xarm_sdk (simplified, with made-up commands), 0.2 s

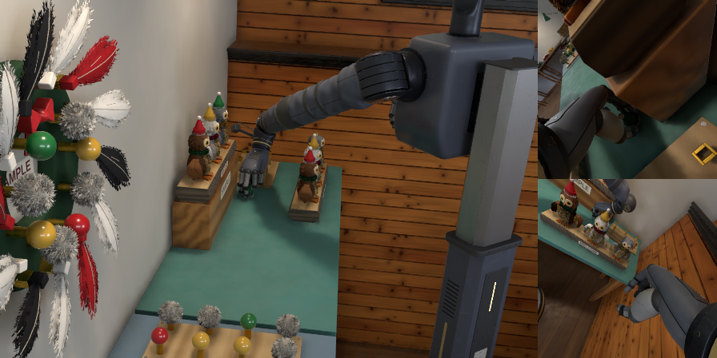R 440 -219 207, 0 0 -100, 71 71 0, 14, tips 14 26 125, 15 68 125, 6 43 74, -10 41 66, -21 39 59. L 579 264 7, 0 0 -100, 62 -78 0, 26, tips 15 -25 125, 24 -66 126, 6 -66 126, -10 -40 66, -21 -39 59. Base. Camera -1001 1186 775, 79 -50 -37, -52 -85 5
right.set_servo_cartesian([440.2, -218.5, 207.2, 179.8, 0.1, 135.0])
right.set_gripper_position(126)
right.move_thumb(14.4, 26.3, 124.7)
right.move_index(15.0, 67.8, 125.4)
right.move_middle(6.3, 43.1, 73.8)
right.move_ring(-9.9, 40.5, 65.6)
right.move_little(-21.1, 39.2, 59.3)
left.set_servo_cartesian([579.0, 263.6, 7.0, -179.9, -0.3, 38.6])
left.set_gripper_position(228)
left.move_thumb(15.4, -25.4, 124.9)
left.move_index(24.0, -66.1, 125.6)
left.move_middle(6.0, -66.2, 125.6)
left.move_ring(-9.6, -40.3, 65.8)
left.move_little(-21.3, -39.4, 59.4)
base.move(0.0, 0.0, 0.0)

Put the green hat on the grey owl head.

right.set_servo_cartesian([440.6, -218.5, 206.9, 179.8, 0.1, 135.0])
right.set_gripper_position(127)
right.move_thumb(14.5, 27.0, 124.7)
right.move_index(14.8, 68.2, 125.3)
right.move_middle(6.4, 43.1, 73.2)
right.move_ring(-10.0, 40.5, 65.7)
right.move_little(-21.1, 39.2, 58.8)
left.set_servo_cartesian([579.1, 263.7, 6.0, -179.9, -0.3, 38.6])
left.set_gripper_position(95)
left.move_thumb(15.9, -33.9, 122.4)
left.move_index(22.9, -64.2, 124.6)
left.move_middle(6.0, -64.4, 124.1)
left.move_ring(-9.6, -40.3, 63.8)
left.move_little(-21.3, -39.4, 57.4)
